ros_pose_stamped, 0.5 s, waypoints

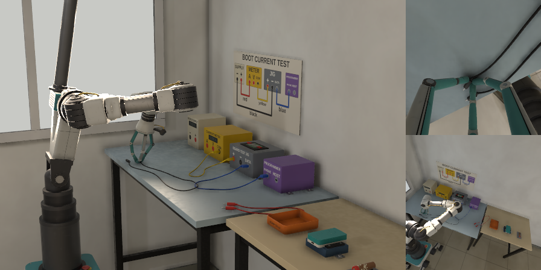R 368 76 12, -17 24 -96, -92 -38 6, 4, tips 0 -18 198, 3 1 199, -4 1 200. Base. Camera -313 -2323 695, 37 90 -22, 92 -38 0
pose: {position: {x: 0.3682, y: 0.0758, z: 0.0122}, orientation: {x: -0.820, y: 0.553, z: 0.139, w: 0.055}}
gripper: {position: 0.0038}
thumb: {thumb_x: 0.0000, thumb_y: -0.0176, thumb_z: 0.1979}
index: {index_x: 0.0033, index_y: 0.0012, index_z: 0.1989}
middle: {middle_x: -0.0038, middle_y: 0.0005, middle_z: 0.1995}
base: {forward: 0.0000, left: 0.0000, turn_left: 0.000}

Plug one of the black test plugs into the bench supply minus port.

pose: {position: {x: 0.3723, y: 0.0803, z: 0.0502}, orientation: {x: -0.807, y: 0.571, z: 0.140, w: 0.056}}
gripper: {position: 0.0208}
thumb: {thumb_x: 0.0000, thumb_y: -0.0018, thumb_z: 0.1928}
index: {index_x: -0.0187, index_y: -0.0112, index_z: 0.1874}
middle: {middle_x: 0.0203, middle_y: -0.0120, middle_z: 0.1870}
base: {forward: 0.0001, left: -0.0001, turn_left: 0.000}
